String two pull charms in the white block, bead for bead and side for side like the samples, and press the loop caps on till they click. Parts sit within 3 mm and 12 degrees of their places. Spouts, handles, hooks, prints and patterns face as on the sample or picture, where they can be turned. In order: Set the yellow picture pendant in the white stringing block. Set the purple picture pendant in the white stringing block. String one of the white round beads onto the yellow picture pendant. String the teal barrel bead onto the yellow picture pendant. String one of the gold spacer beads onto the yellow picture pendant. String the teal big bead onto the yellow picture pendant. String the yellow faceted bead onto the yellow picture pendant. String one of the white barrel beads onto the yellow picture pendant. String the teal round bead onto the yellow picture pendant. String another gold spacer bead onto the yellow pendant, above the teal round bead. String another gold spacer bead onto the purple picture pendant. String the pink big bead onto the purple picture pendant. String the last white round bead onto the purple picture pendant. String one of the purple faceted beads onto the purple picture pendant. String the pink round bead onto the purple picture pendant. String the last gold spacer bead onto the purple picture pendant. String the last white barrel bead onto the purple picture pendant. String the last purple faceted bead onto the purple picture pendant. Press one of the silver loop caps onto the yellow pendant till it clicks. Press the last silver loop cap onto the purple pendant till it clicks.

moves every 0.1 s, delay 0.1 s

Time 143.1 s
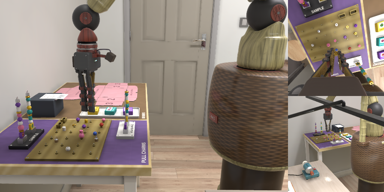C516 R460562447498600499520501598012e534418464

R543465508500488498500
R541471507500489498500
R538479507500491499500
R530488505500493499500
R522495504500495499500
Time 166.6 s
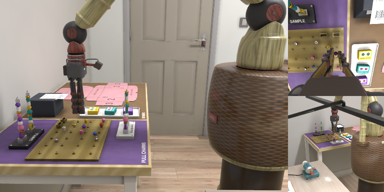C516 R442574473499600500501500600014e521433477

R540469478500502499500
R541470478500502499500
R541470478500502499500
R541470478500502499500
R541471478500502499500
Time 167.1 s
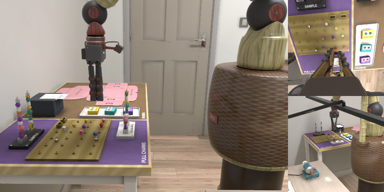C516 R463558462498600500504500600014e538414471

R541473479500502499500
R538479481500502499500
R533485483
R525492487499501498500
R518496491
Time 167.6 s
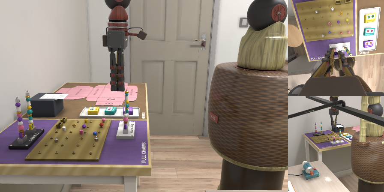C516 R481549452499600500507500600014e553404468

R511499496
R506500499
hold
hold
R501498501
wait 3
